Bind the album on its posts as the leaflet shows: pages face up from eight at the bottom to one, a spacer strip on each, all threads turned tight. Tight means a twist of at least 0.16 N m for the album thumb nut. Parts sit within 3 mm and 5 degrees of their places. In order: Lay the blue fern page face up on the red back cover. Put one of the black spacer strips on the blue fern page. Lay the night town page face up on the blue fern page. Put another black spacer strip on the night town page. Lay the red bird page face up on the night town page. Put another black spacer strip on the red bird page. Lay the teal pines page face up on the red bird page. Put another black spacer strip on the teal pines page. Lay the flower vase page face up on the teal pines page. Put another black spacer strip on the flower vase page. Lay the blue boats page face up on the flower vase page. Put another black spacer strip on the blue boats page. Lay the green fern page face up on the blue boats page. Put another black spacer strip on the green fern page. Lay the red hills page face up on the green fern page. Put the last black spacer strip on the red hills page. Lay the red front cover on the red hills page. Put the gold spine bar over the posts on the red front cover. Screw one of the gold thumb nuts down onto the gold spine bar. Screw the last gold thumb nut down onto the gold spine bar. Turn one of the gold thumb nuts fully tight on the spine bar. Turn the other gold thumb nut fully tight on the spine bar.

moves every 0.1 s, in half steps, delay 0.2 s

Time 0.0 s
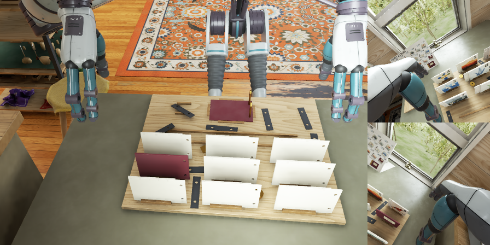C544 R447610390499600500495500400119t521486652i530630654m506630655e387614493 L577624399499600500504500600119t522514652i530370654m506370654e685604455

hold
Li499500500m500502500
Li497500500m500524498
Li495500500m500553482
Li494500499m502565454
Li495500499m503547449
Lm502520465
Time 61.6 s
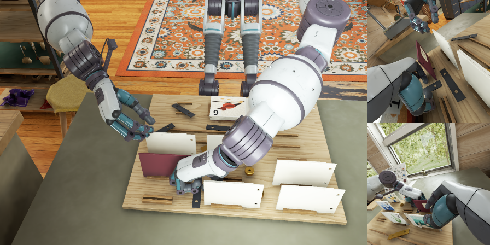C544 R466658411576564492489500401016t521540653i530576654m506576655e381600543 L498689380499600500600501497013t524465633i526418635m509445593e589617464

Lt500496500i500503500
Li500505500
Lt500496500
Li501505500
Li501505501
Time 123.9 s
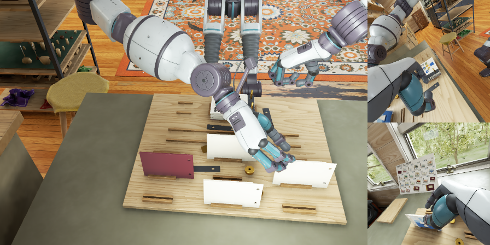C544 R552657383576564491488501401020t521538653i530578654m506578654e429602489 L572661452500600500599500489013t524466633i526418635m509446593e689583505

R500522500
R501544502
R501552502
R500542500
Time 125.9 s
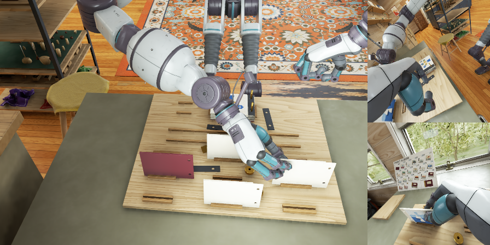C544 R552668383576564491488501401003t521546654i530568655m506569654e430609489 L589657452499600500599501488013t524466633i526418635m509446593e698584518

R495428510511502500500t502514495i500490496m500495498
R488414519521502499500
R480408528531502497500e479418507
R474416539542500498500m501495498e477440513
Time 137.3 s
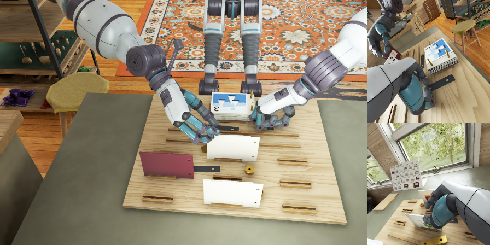C544 R509658407576565491488500401017t521539653i530577655m506577655e395598519 L556688436500600500600500506005t524461633i527425635m509446591e673593488

Lm500500496
Lm500500496
Lm500500496
hold
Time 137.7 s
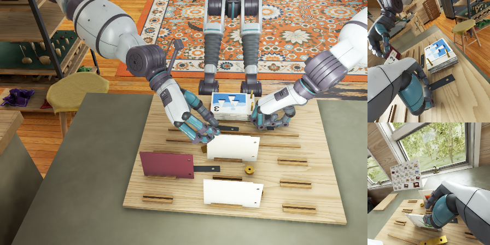C544 R509658407576565491488500401017t521539653i530577655m506577655e395598519 L556688436500600500600500506005t524461633i527425635m509446586e673593488

L500498500m500500496
L500482500
L498460501e506476504
L491430505500502500500m500499499e503462503
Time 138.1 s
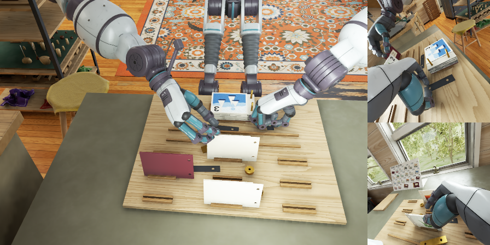C544 R509658407576565491488500401017t521539653i530577655m506577655e395598519 L556688436500600500600500506005t524461633i527426635m509446581e673593488

L485410512502504499500e501456502
L480408516502506499500e498458501
L475422520500506500500e498466501
L463456528500510500500e486480490
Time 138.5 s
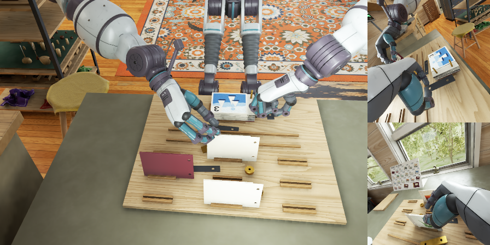C544 R509657407576565491488500401017t521539653i530577655m506577655e395598519 L555675438500600500600500505006t524461633i527426635m509445579e674586489

L455492535502512499500e479496482
L458520532503512501500e475512479
L468532524501508502500e476514481
L485524512500504500500
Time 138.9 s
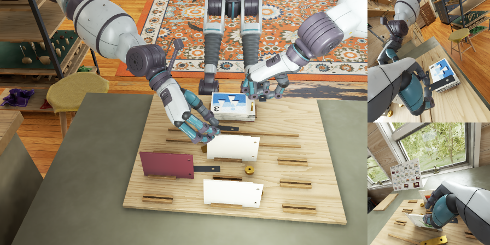C544 R509657407576565491488500401017t521539653i530577655m506577655e395598519 L548664444500600500600500498006t524461633i527426635m509445579e671581488

L497506503
hold
hold
hold
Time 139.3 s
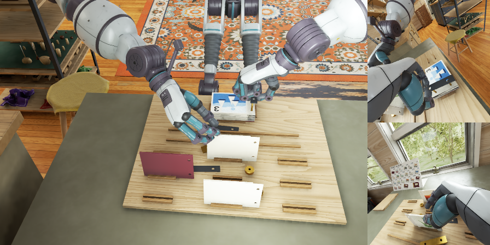C544 R509658407576565491488500401017t521539653i530577655m506577655e395598519 L543669447500600500600500494006t524461633i527426635m509445579e668583485

hold
hold
hold
L498500501501498504500
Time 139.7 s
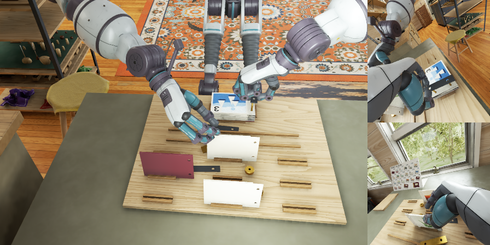C544 R509658407576565491488500401017t521539653i530577655m506577655e395598519 L543669447500600500600500494006t524461633i527426635m509445579e668583485

L497500499503494508500
L499500498501494508500
L500502500501494508500
L500506500
L500510500
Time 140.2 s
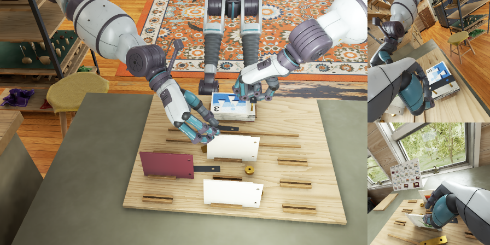C544 R509658407576565491488500401017t521539653i530577655m506577655e395598519 L543669447496600501600504497006t524461633i527426635m509445579e670585486

L498512501
L498512501
L500512500
L500512500
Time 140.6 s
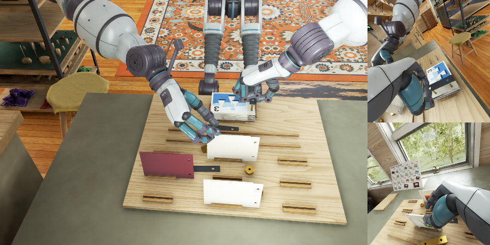C544 R509658407576565491488500401017t521539653i530577655m506577655e395598519 L543671447493600502600507499006t524461633i527426635m509445579e671586487

L500512500
L500510500
L500506500
hold
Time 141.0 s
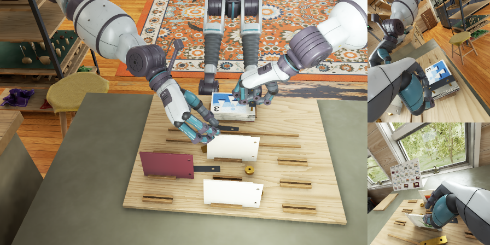C544 R509658407576565491488500401017t521539653i530577655m506577655e395598519 L543673447494600502600506499006t524461633i527426635m509445579e670588487

hold
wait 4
R500522500t500498500i500502500m500502500 L500512500
R500544500 L502524499e494504496
R498552501m500501500 L502528499e494506496
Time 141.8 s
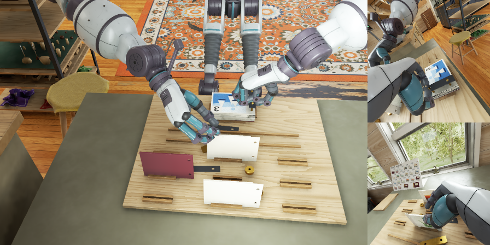C544 R509658407576565491488500401017t521539653i530577655m506577655e395598519 L543674447494600501600507499006t524461633i527426635m509445579e670588486

R497542499500502500500 L500524500
R500524500 L501514502
L501504502
hold
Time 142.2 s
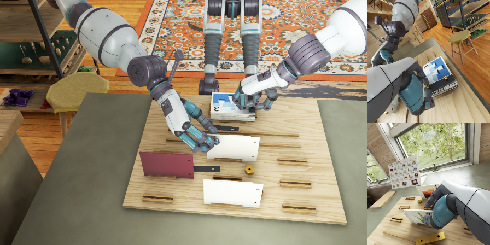C544 R509667407576565491488501401021t521538653i530579655m506578655e396604519 L543679446494600502600506499006t524461633i527426635m509445579e670590486

hold
R500502500t501503500i500498500m500498500 Lt501494498i501506497
Rt501506500i500495500m500495500 Lt500498499i500502499
Rm500495500 Lt500501500i500499500
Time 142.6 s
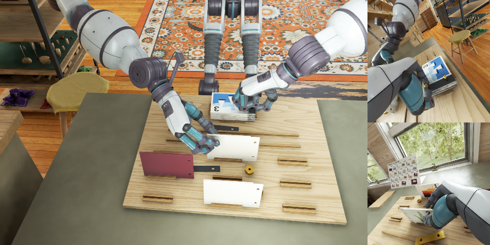C544 R509668407576565491488500401021t521538653i530579655m506578655e396605519 L543680447493600501600507499006t524461633i527426635m509445579e670590486

Rt500505500i500495500m500495500
Rt500505500i500495500m500495500 Lt500502500i500498500
Rt500505500i500495500m500495500 Lt500503500i499495500m500501505
Rt500505500i500494500m500495500 Lt500504500i499494500m500500507
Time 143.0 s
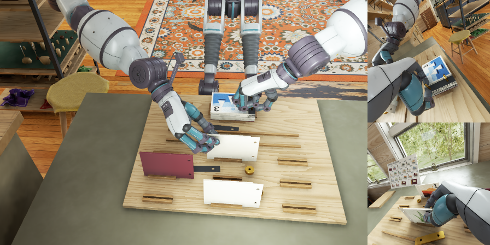C544 R509668407576565491488500401008t522544653i530573655m506572655e396605519 L543680447494600502600507499007t524462633i527425635m509445579e670590486

Rt499500500i500494500m500499500 Lm500500507
Rt500504499i499498499m500498499 Lt500501500m500500507
Rt501511496i499496497m500497498 Lm500501506
Rt501516494i499494496m500496497 Lm500500505
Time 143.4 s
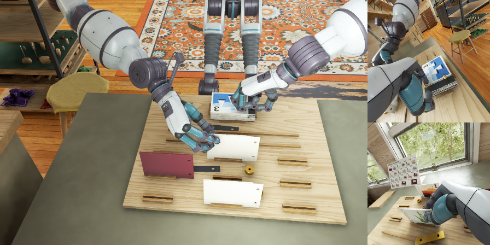C544 R509668407576565491488500401003t521545654i530567656m506569655e396605519 L543680447494600502600507499013t524466633i526419635m509445586e670590486

R500500500t501515495i500492497m500495498
Ri500491497m500494498
hold
hold
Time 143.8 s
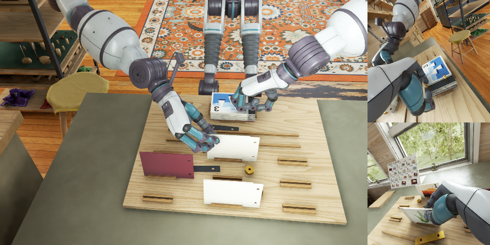C544 R509668407576565491488500401000t522548653i530569654m505569655e396605519 L543680447494600502600507499013t524465633i526419636m509445592e670590486

hold
L500498500
L500482500
L500462500
L504442501
R500496500 L516434503499500498500e519466517
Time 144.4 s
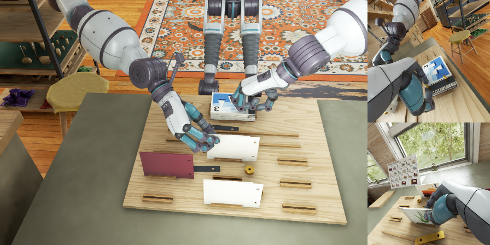C544 R509668407576565491488500401000t521548653i530568654m505568655e396605519 L543678447494600502600506499013t524465633i526419636m509445592e670590486

R500480500 L548444508499504496500e538470533
R501460502503500501500 L579462514499508496500e551484547
R503446514515500499500e498432494 L600478517501510496500e563498558
R506438523527500499500e500412494 L602482518500510494500e560502559
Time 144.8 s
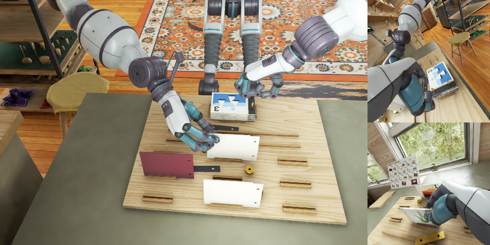C544 R509666407576565491488500401000t521548653i530568654m505568655e396604519 L547666447495600500600505497013t524465633i526418636m509445592e675584490

R504444528537502497500e501436496 L584486514500510494500e544498552
R504468541550502497500e501470497 L560494512
R503478544554500495500e504482494 L527496505501504497500
R503480544554500495500e507484491 L508500499
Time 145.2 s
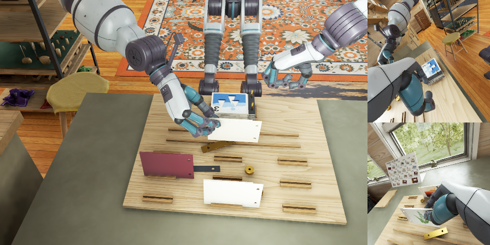C544 R510655411577564501487518403000t521548653i530568654m505568655e395591518 L568661451498600499600502490013t524465633i526418636m509445592e687584503

R506486545554500495500e510488488
R506492545554500495500e515490482 L500502500
R508500546554500495500
R506506545554500497500
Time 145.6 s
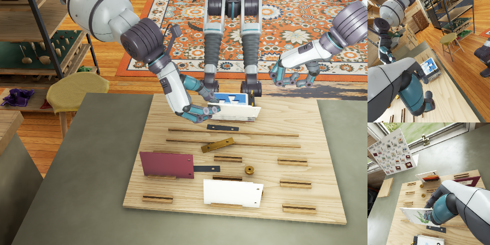C544 R511650422579556524486554417000t521548653i530568654m505568655e396587517 L572661452499600500599501489013t524465633i526418636m509445592e689583506

R506514545554500497500
R504528545554500495500
R504544547554500495500e518526479
R504554545554502495500e520530478
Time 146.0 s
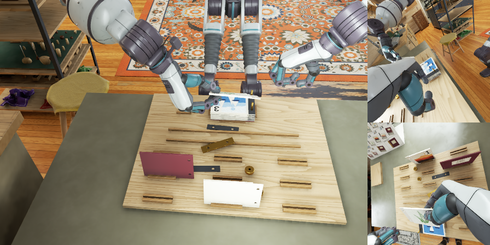C544 R512651433581541542488582445000t522548653i530568654m505568655e399588514 L572661452499600500599501489013t524465633i526418636m509445592e689584506

R506560545552502496500
R505560543547500496500
R502550535537500497500
R502534523527500499500
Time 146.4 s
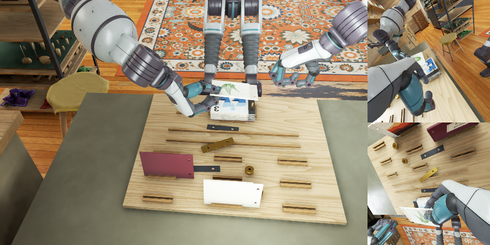C544 R514660443583519553491598480000t522548653i530568654m505568655e403594510 L572661452499600500599501489013t524465633i526418636m509445592e689584506

R502518512515500499500
hold
hold
hold
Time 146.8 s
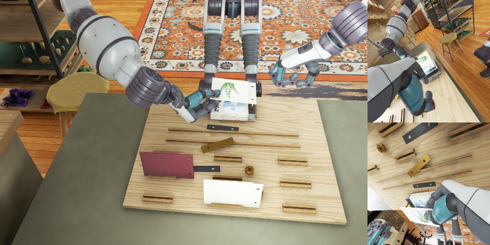C544 R514667449583506555492600501000t522548653i530568654m505568655e405601508 L572661452499600500599501489013t524465633i526418636m509445592e689584506

hold
hold
hold
R500506500497498499500
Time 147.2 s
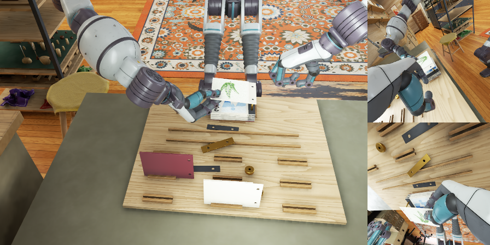C544 R514667449583506555492600501000t522548653i530568654m505568655e405601508 L572661452499600500599501489013t524465633i526418636m509445592e689584506

R500514500494496496500
R500516500
R500512500
R502508499499500504500
R502504499500500506500e504486494
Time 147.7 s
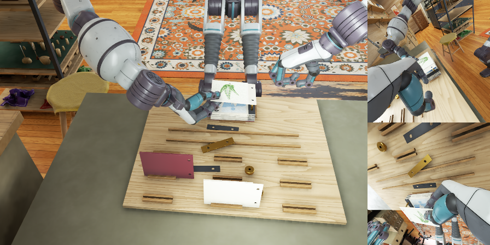C544 R514670449582506556494600499000t522548653i530568654m505568655e405603508 L572661452499600500599501489013t524465633i526418636m509445592e689584506

R502500499502500510500
R502498499500500513500
hold
hold
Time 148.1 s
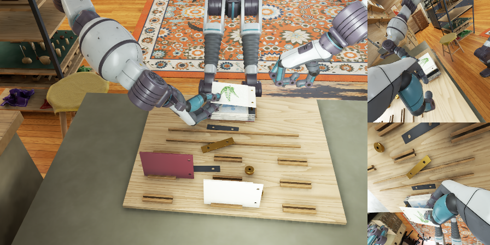C544 R514671449582509556490599499000t522548653i530568654m505568655e406601506 L572661452499600500599501489013t524465633i526418636m509445592e689584505

hold
hold
hold
hold
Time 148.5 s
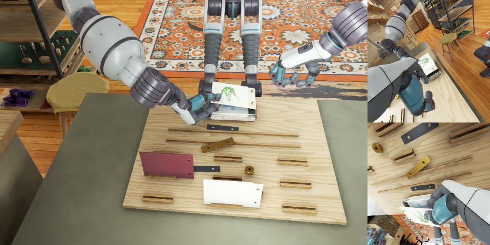C544 R514671449582512556486599499000t522548653i530568654m505568655e407599506 L572661452499600500599501489013t524465633i526418636m509445592e689584505

hold
R500500500502500506500
R503500501503500514500
R506498500504500516500
R506500500501500515500
R504502501501500515500
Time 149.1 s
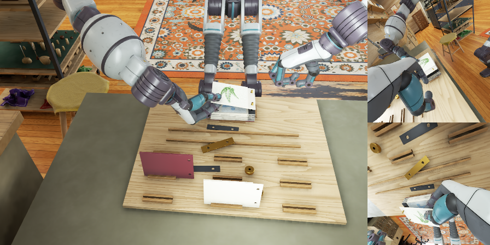C544 R515671449581515556482598500000t522548653i530568654m505568655e408598505 L572661452499600500599501489013t524465633i526418636m509445592e689584506

R504500501502500512500
R502498499503500508500
R500500500
hold
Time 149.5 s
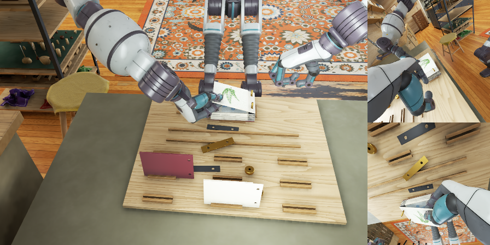C544 R516671449579523556472596501000t522548653i530568654m505568655e410594502 L572661452499600500599501489013t524465633i526418636m509445592e689584505

hold
R500500500492498503500t500510497i500494498m501496498
R503498501487496505500t500503499i500498499m500499499
R501498504484496504500t500499500i500501500m500501500e495478504
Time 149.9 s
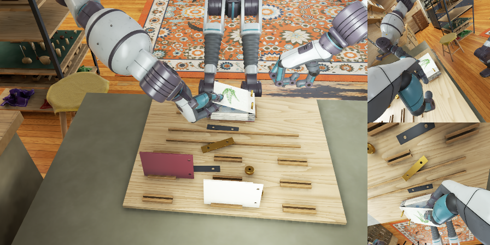C544 R516671449579523557470596502000t522548653i530568654m505568655e410594502 L572661452499600500599501489013t524465633i526418636m509445592e689584505

R501498504482496504500
R501500504483496506500t500499500m500501500
R501500504483496506500t500499500i500501500m500501500
R503500503482496504500t500497500i500503500m500503500
